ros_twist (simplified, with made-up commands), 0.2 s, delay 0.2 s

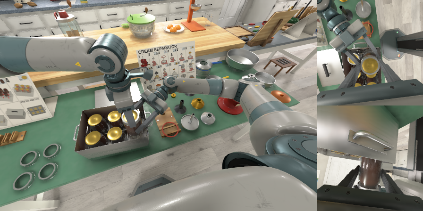R 407 4 188, -44 86 -26, -89 -46 0, 77. L 409 -2 248, 0 0 -100, -100 1 0, 73. Base. Camera 127 -25 653, 58 -19 -79, -32 -95 0

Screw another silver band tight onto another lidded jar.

right_twist: {linear: {x: 0.000, y: 0.000, z: 0.000}, angular: {x: 0.00, y: 0.00, z: 0.00}}
right_gripper: {position: 0.100}
left_twist: {linear: {x: 0.002, y: -0.002, z: -0.001}, angular: {x: 0.00, y: 0.00, z: 0.00}}
left_gripper: {position: 0.063}
cmd_vel: {linear: {x: 0.000, y: 0.000}, angular: {z: 0.00}}
